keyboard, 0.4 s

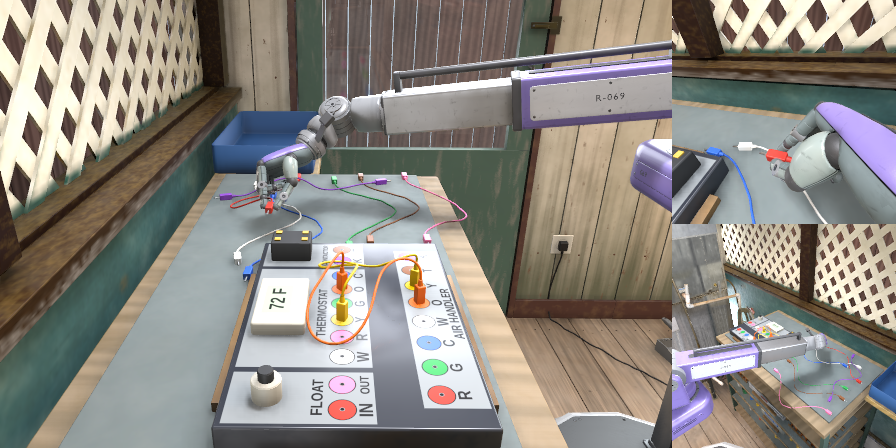R -122 381 971, -7 75 -66, -100 -5 6, 0, tips 16 38 122, 16 62 122, 7 32 76, -8 29 68, -17 31 60. Base. Camera 467, 0 40 92, 100 0 0

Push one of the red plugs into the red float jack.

> a11 r80 w46 i1 e2 j2 thumb 1 1 -1 middle 0 0 -1 ring 0 0 -1
